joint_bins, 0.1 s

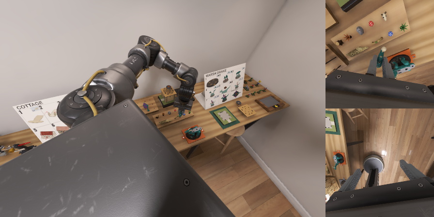R joints 131 33 -122 104 -75 30 156, 513 -280 449, 0 0 -100, 0 -100 0, 110. L joints 86 43 -112 104 -66 -9 3, 474 313 141, 0 0 -100, 54 -84 0, 16. Torso joints 923. Base. Head 50 53. Camera 98 58 761, 39 47 -80, 77 -64 0

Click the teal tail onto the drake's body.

128 128 128 128 128 128 128 255 128 113 127 118 128 131 103 0 128 128 128 128 128 128
